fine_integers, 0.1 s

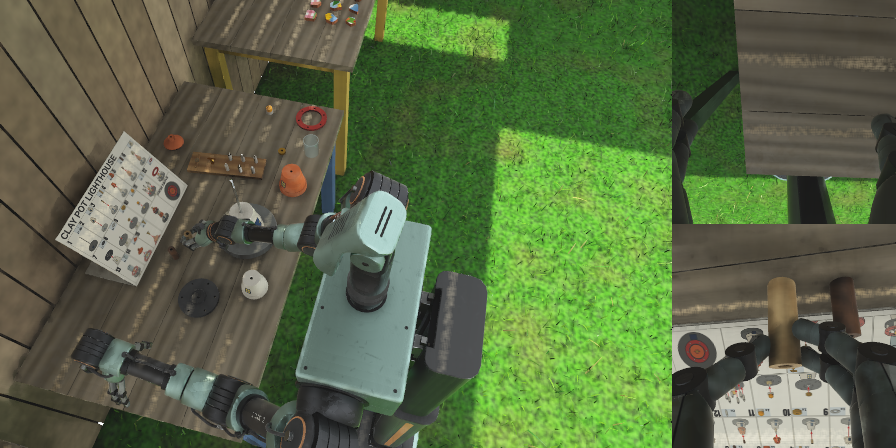R 688 -312 74, 76 -8 -64, 10 99 0, 15, tips 0 -17 145, 12 14 146, -12 16 147. L 601 159 212, 0 0 -100, 0 -100 0, 126, tips 0 75 145, 12 -74 147, -12 -74 147. Base. Camera 38 290 1444, 12 -48 -87, -97 -24 0
68837,-31226,7366,1173,22660,-568,1497,0,-1709,14518,1152,1401,14646,-1152,1596,14684,60085,15873,21195,-31403,-4,40,12610,0,7514,14544,1152,-7408,14653,-1152,-7408,14653,0,0,0

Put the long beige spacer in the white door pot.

68768,-31254,8187,1170,22662,-571,40,0,-423,14008,1152,617,14358,-1151,446,14286,60049,15866,21220,-31405,-5,18,12610,0,7515,14544,1152,-7410,14652,-1151,-7410,14652,10,-11,0
